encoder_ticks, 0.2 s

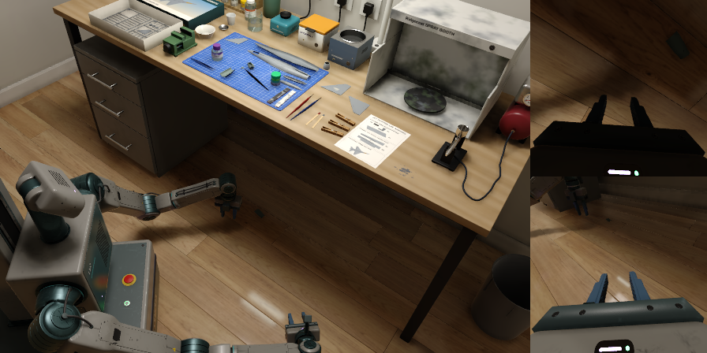R joints 53 4 36 62 -92 88, 769 -105 160, 0 86 -50, 100 0 0, 38. L joints 21 28 89 28 -110 71, 560 445 87, -1 -1 -100, 95 -32 -1, 43. Torso joints 23. Camera 513 -819 1640, 11 69 -72, 99 -12 3
2650,2089,2460,2754,1002,3047,38,2282,2370,3062,2372,795,2858,43,23

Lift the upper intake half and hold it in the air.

2650,2089,2460,2754,1002,3046,38,2394,2340,2891,2307,843,3000,43,23
